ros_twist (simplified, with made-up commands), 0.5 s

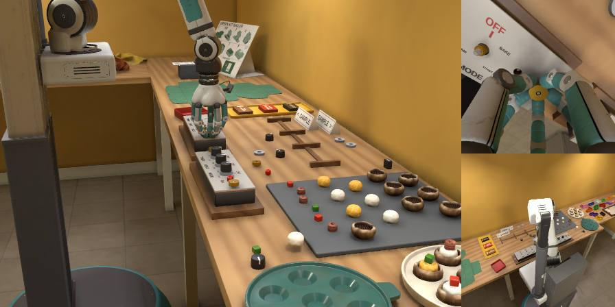R 426 -151 75, 0 1 -100, -32 -95 -1, 21, tips 0 -17 147, 16 -5 147, 10 16 147, -11 16 147, -17 -5 146. Base. Camera 86 -1639 528, 25 91 -32, 96 -27 -1

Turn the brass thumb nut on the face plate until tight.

twist: {linear: {x: 0.000, y: -0.002, z: 0.000}, angular: {x: -0.01, y: 0.00, z: -1.95}}
gripper: {position: 0.006}
thumb: {thumb_x: 0.000, thumb_y: -0.007, thumb_z: 0.004}
index: {index_x: 0.012, index_y: -0.005, index_z: 0.007}
middle: {middle_x: 0.008, middle_y: 0.010, middle_z: 0.008}
ring: {ring_x: -0.006, ring_y: 0.009, ring_z: 0.006}
little: {little_x: -0.009, little_y: -0.005, little_z: 0.006}
cmd_vel: {linear: {x: 0.000, y: 0.000}, angular: {z: 0.000}}
